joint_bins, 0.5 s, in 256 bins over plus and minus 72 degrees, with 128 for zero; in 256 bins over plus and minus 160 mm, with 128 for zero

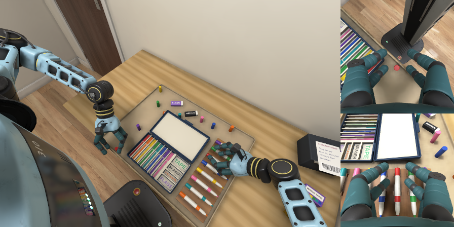R joints 74 49 -103 82 140 -54 -5, 475 -128 840, -12 75 -65, 99 16 0, 30, tips 19 -23 131, 19 23 131, -19 23 131, -19 -23 131. L joints 68 80 -103 140 -84 59 -168, 202 155 855, -35 -45 -82, -79 61 0, 36, tips 19 26 131, 19 -27 131, -19 -27 131, -19 27 131. Torso joints 692. Base. Camera 225 -176 1431, 35 43 -83, 75 -67 -3

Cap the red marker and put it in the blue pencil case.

122 125 129 121 129 128 122 28 128 135 128 128 120 128 128 120 128 128 136 128 132 123 117 123 125 122 126 42 128 120 128 128 136 128 128 136 128 128 120 128 128 128 128 128
